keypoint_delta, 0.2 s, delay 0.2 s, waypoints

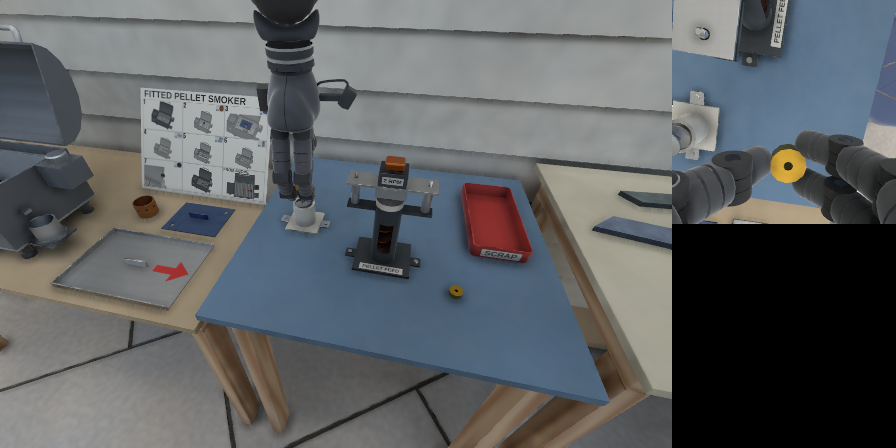R -56 289 437, 1 100 0, -11 0 -99, 15, tips 0 -20 176, 15 17 178, -15 17 178. Base. Camera 507, 0 65 76, 100 0 0

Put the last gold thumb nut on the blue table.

R501620500497500486499500514t500507497i500494498m500494498 B500500500
